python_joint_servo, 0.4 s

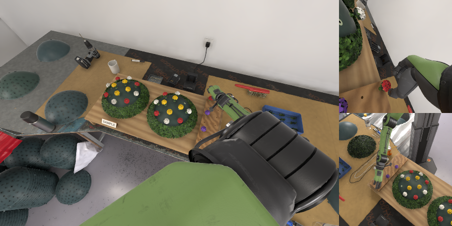R joints -5 42 58 -7 29, 430 -593 188, 20 -39 -90, 94 -18 29, 42, tips 15 19 124, 24 76 126, 6 75 126, -10 40 66. Torso joints 925. Head -33 60. Camera 106 -37 939, 42 -27 -87, -54 -84 0
arm.servo_j([-0.094, 0.727, 1.013, -0.124, 0.499])
arm.gripper.move(0.042)
arm.move_thumb(0.015, 0.019, 0.124)
arm.move_index(0.024, 0.076, 0.126)
arm.move_middle(0.006, 0.075, 0.126)
arm.move_ring(-0.010, 0.040, 0.066)
torso.move(0.925)
head.move(-0.574, 1.046)

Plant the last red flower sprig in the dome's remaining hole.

arm.servo_j([-0.031, 0.681, 0.888, -0.048, 0.438])
arm.gripper.move(0.040)
arm.move_thumb(0.015, 0.021, 0.124)
arm.move_index(0.024, 0.073, 0.126)
arm.move_middle(0.006, 0.073, 0.126)
head.move(-0.572, 1.047)
